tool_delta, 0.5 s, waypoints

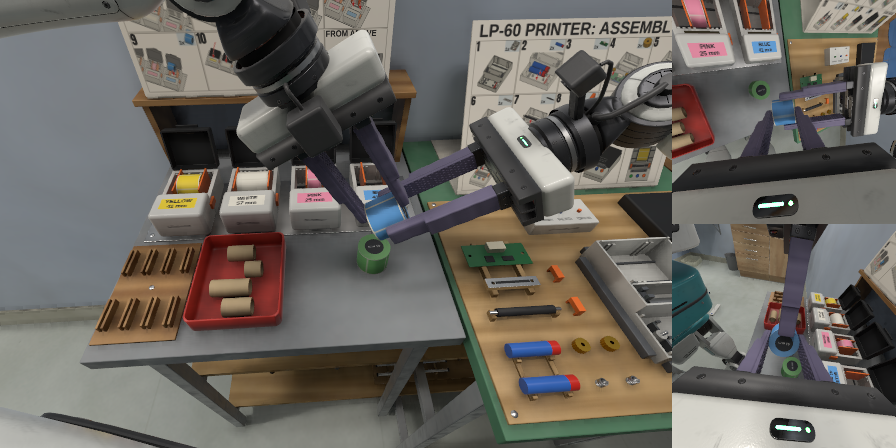R 71 277 261, -86 50 -6, -7 0 100, 50. L 51 256 260, 50 87 4, 86 -50 6, 40. Base. Head 12 49. Camera 427, 0 75 66, 100 0 0

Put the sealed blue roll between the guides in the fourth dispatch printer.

R500500493500500500516 L500500498500500500489 B500500500
